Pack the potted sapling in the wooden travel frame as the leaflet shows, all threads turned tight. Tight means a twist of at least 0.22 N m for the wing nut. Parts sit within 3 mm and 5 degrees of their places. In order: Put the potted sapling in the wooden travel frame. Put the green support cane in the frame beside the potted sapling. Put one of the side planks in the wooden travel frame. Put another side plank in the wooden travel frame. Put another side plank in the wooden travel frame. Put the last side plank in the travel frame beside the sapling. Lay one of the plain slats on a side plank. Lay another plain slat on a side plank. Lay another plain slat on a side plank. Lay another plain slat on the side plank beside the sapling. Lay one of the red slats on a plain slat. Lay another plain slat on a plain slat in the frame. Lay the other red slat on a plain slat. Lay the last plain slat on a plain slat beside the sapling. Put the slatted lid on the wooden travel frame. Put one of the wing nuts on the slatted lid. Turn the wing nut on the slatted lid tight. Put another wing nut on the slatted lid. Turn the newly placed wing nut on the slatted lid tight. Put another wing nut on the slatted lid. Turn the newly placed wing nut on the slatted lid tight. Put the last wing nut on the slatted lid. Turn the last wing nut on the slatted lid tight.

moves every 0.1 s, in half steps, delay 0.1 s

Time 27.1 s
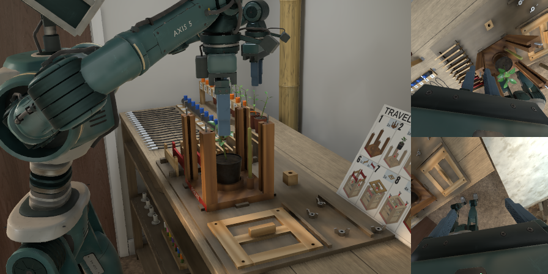C519 R506562447500600500499500400110e452535405 L536578596500600500456500410020e472546629

R500498504500500500500 B496519514
R500498504 B496515511
hold
hold
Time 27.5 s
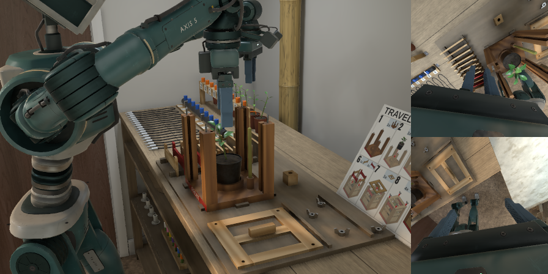C519 R507561458500600500503500400110e454535413 L532579608500600499459499409020e467546638

hold
hold
hold
hold
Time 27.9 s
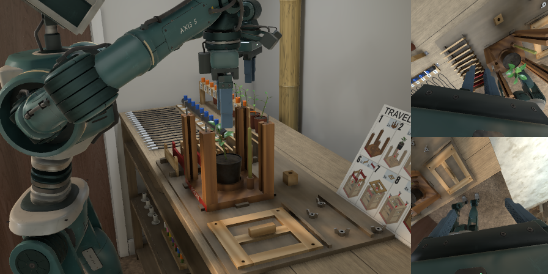C519 R507562457500600500503500400110e454535412 L532578607500600499459500409020e467546637

L501500498
hold
hold
L501502503
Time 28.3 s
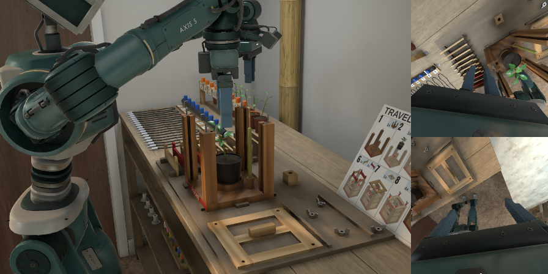C519 R507562457500600500503500400110e454535412 L532578607500600500459500409020e468546637

L502514510502506501500
L504530520502512501500
L506548532503520504500
L509556540504526504500
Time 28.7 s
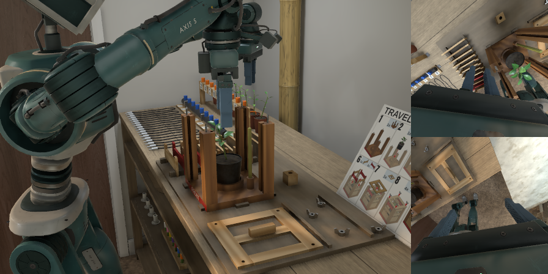C519 R507562457500600500503500400110e454535412 L533583610500600501453500411020e467549638

L511562546504528504500
L513562546505530503500
L512562548505530503500
L513560546505530503500
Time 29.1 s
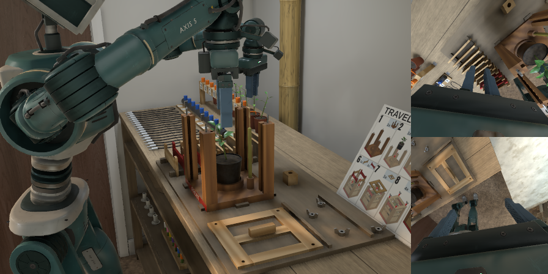C519 R507562457500600500503500400110e454535412 L536596619497600505435502424020e467554639

L511560546505528503500
L511560546508528502500e499516502
L511558546509526504500e504512496
L512554544510526507500
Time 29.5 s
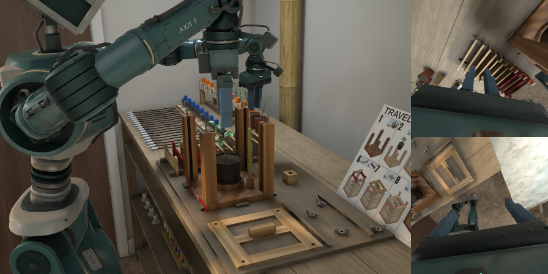C519 R507562457500600500502500400110e454535412 L538610630497599510421504439020e467558639

L510556543511526510500
L510558543511528510500
L510558543509528509500
L509558540510524507500
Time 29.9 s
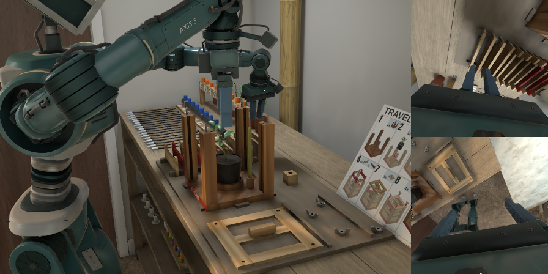C519 R507562457500600500503500400110e454535412 L541622639493598519410501457020e471564635

L506550528506518505500
L505538516504512502500
L503520508
hold
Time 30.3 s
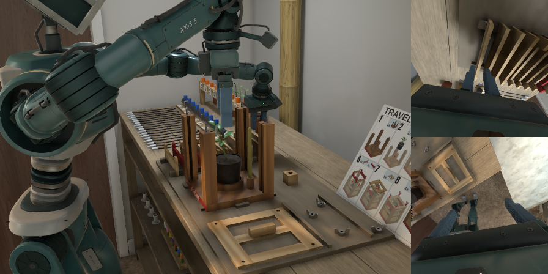C519 R507562457500600500503500400110e454535412 L542632644492597524405500468020e472568633

hold
L500500500502500501500
hold
L500500500500500500500
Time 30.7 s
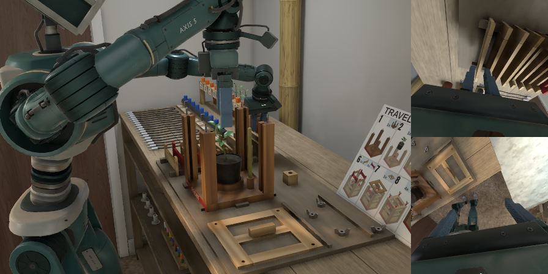C519 R507562457500600500503500400110e454535412 L542632645492597524405500468020e473568633

hold
hold
hold
L499510497
L497522496
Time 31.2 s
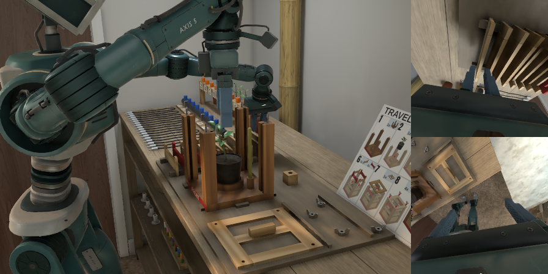C519 R507562457500600500503500400110e454535412 L542632645492597524405500468020e473568633

L496532498498500499500
L498534499
L498530499
L501526498500500500480
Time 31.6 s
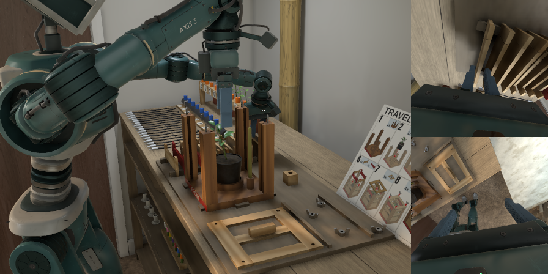C519 R507562457500600500503500400110e454535412 L542639644492597523405500468020e472572633

L500514500
hold
hold
hold
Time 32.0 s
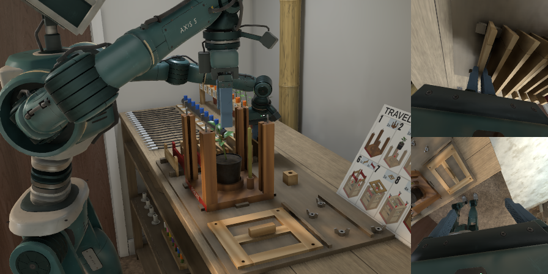C519 R507562457500600500503500400110e454535412 L542642644492597523405500468007e473573632

hold
L500496500
L500482500
L501462498
L501440494e498464508
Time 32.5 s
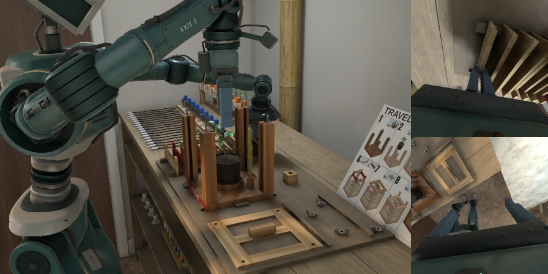C519 R507562457500600500503500400110e454535412 L541639644492597523405500468007e472571633

L501424485
L501412467
L500406446
L502406429
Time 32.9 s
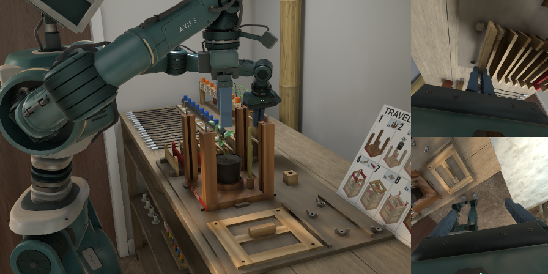C519 R507562457500600500503500400110e454535412 L542622639493597523405500468007e472562634

L500412420
L498418414e517460475
L497422411e514458471
L496424409500498500500
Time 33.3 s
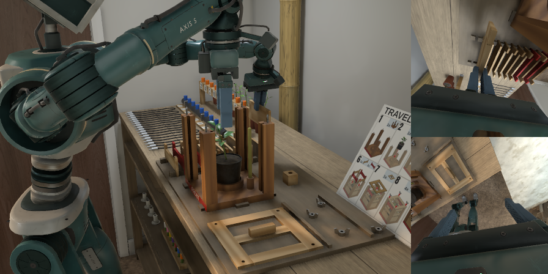C519 R507562457500600500502500400110e454535412 L541603621492597524405500468007e474553630

L493428405
L492432404e518456455
L490432403e512436448
L485432403e508430444
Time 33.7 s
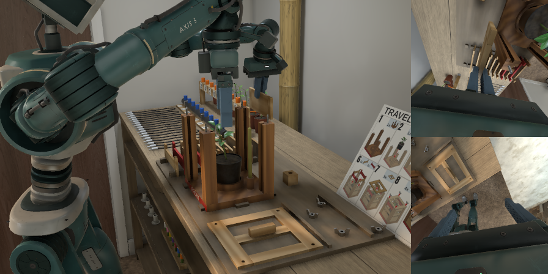C519 R507562457500600500503500400110e454535412 L539587601492597524405500467007e478543620

L481438408e502434445
L478448422e498446454
L477464437e495458466
L480494459e493474483
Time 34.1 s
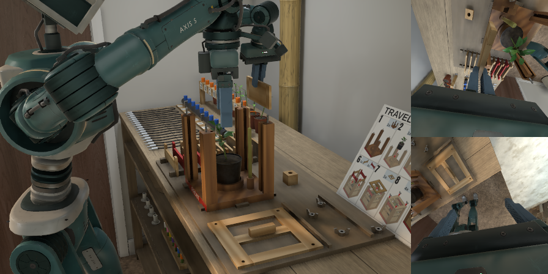C519 R507562457500600500503500400110e454535412 L535575582492597524405500467007e477531610

L485518477e496492498
L491532491e500508509
L496536498e502512510
L500524500
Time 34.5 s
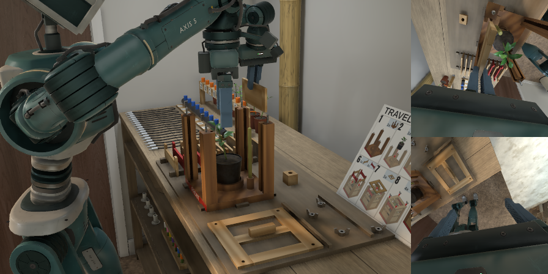C519 R507562457500600500503500400110e454535412 L532579577492597524405500467007e477531611

hold
hold
hold
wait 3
L500508500499500502500
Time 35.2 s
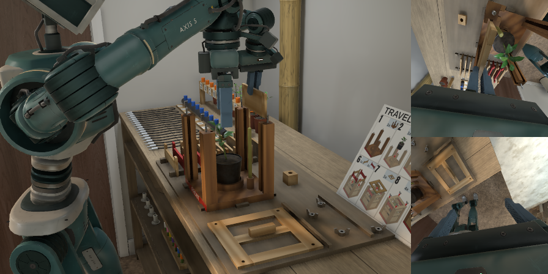C519 R507562457500600500503500400110e454535412 L532581577492597523405500467007e477531611

L503518499
L503522499
L500518500
L500510500
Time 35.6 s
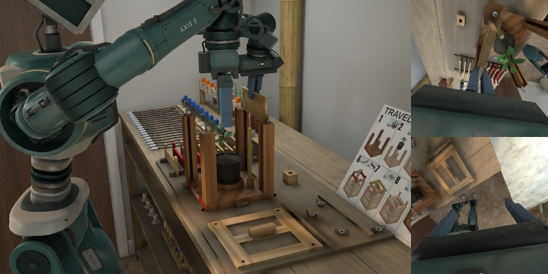C519 R507562457500600500503500400110e454535412 L532585577491597523405499467007e478533611

L500504500
hold
hold
L500520500500500500508
L500542500
